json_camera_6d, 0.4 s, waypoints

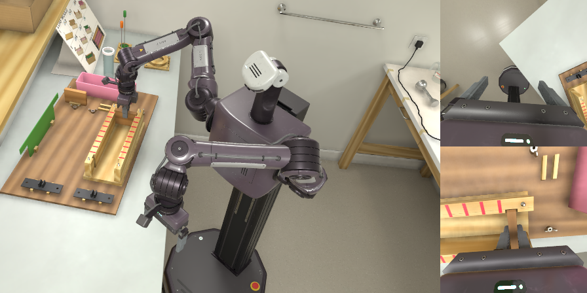R -398 -140 1753, -17 70 69, 11 -68 72, 15. L -150 231 1108, -17 70 69, -74 -55 38, 110. Base. Camera 1280, 17 -70 -69
{"right": {"position": [-0.398, -0.140, 1.753], "rotation": [-0.979, -0.199, -0.043, 0.107, -0.684, 0.722], "gripper": 0.015}, "left": {"position": [-0.150, 0.231, 1.108], "rotation": [-0.652, 0.446, -0.613, -0.739, -0.554, 0.384], "gripper": 0.110}, "base": [0.000, 0.000, 0.000]}

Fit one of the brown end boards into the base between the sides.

{"right": {"position": [-0.399, -0.136, 1.756], "rotation": [-0.979, -0.200, -0.045, 0.107, -0.684, 0.722], "gripper": 0.000}, "left": {"position": [-0.149, 0.231, 1.108], "rotation": [-0.652, 0.445, -0.614, -0.739, -0.555, 0.383], "gripper": 0.110}, "base": [0.000, 0.000, 0.000]}
